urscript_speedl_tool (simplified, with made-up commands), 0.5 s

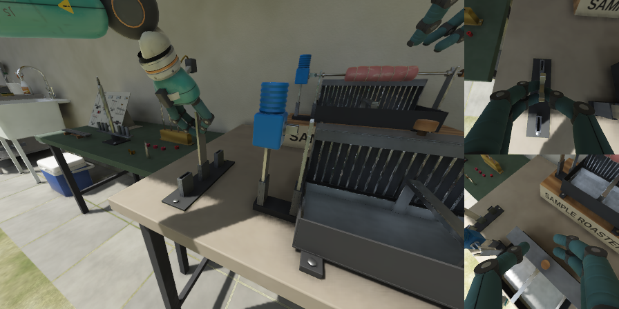R 325 -68 320, -18 82 54, 95 0 32, 37, tips 0 -28 145, 12 27 147, -12 26 146. L -80 104 389, 23 83 51, 91 1 -42, 0, tips 0 8 143, 12 -8 145, -12 -9 145. Base. Head 0 24. Camera 1055, 0 41 91, 100 0 0

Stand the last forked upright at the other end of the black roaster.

right: speedl(in_tool([0.000, 0.000, 0.000, 0.00, 0.00, 0.00]), a=5)
right: rq_move(181)
right: set_thumb([0.000, 0.000, 0.000])
right: set_index([0.000, 0.000, 0.000])
right: set_middle([0.000, 0.000, 0.000])
left: speedl(in_tool([0.056, 0.002, -0.095, 0.00, 0.00, 0.00]), a=5)
left: rq_move(255)
left: set_thumb([0.000, 0.000, 0.000])
left: set_index([0.000, 0.000, 0.000])
left: set_middle([0.000, 0.000, 0.000])
set_base([0.000, 0.000, 0.000])
set_head([0.00, 0.00])
